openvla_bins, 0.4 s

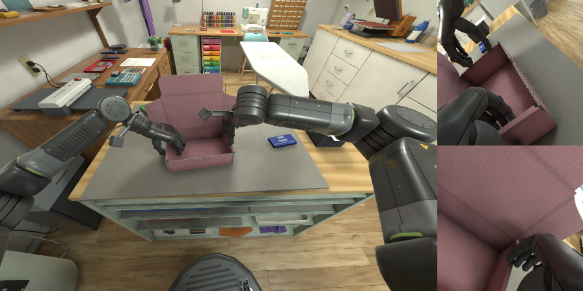R 35 -33 537, -2 67 74, -16 -73 66, 55, tips 16 13 124, 21 83 126, 4 82 125, -13 83 122, -28 85 110. L -174 28 539, 0 66 75, -98 14 -11, 29, tips 16 -27 124, 21 -70 125, 4 -71 125, -12 -70 122, -27 -69 109. Base. Head -9 39. Camera 468, 3 -67 -74

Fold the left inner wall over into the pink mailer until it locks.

128 128 128 128 128 128 167 127 126 129 128 128 128 128 128 128 128 128 128 128 128 128 125 130 130 124 119 136 25 128 125 127 128 130 127 128 131 128 128 130 128 128 129 128 128 128 128 128 128
